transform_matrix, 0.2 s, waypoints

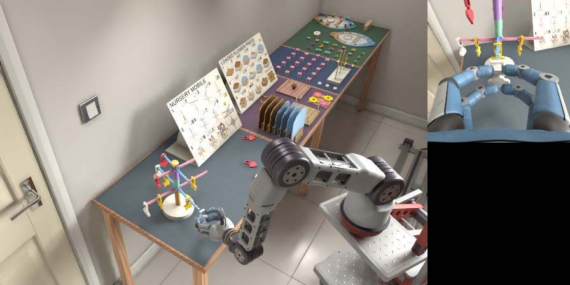R 778 -290 894, 21 -95 -24, -98 -21 -1, 15, tips 18 -17 132, 18 14 131, -18 11 129, -18 -9 129. Base. Camera 1164 559 2047, -34 -68 -64, -89 45 0
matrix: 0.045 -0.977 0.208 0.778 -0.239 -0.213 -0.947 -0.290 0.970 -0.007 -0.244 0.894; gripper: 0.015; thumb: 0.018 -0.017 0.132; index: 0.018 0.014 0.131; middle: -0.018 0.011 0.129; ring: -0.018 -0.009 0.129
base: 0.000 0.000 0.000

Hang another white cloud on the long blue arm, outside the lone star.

matrix: 0.045 -0.975 0.218 0.782 -0.242 -0.222 -0.945 -0.308 0.969 -0.010 -0.246 0.894; gripper: 0.000; thumb: 0.018 -0.013 0.129; index: 0.018 0.010 0.128
